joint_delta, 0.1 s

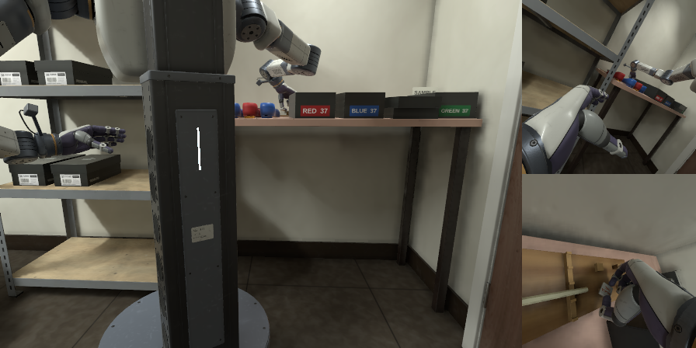R joints 57 67 -53 69 37 -93 69, 511 -673 841, -24 -5 -97, 22 -98 0, 11, tips 18 28 107, 18 64 108, 7 44 67, -10 41 60, -21 41 54. L joints -37 38 -4 116 131 -57 -46, 237 122 764, -30 -93 -23, -87 36 -34, 96, tips 15 12 123, 21 -106 124, 4 -106 125, -13 -107 122, -28 -104 102. Torso joints 601. Base. Camera -727 171 854, 85 -47 -21, -49 -87 0

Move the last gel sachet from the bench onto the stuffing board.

R493498499496500508504497t500502498i501497499m500500500r500500500l500500499 B500500500
